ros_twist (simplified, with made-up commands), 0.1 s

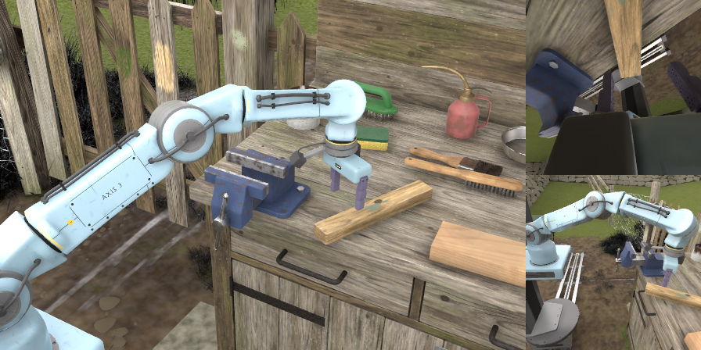R 657 -346 98, -2 1 -100, -45 -89 0, 68. Base. Camera -420 -801 890, 72 42 -55, 50 -87 -1

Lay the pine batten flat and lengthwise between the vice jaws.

twist: {linear: {x: 0.012, y: -0.004, z: -0.037}, angular: {x: 0.00, y: 0.00, z: 0.00}}
gripper: {position: 0.072}
cmd_vel: {linear: {x: 0.000, y: 0.000}, angular: {z: 0.00}}
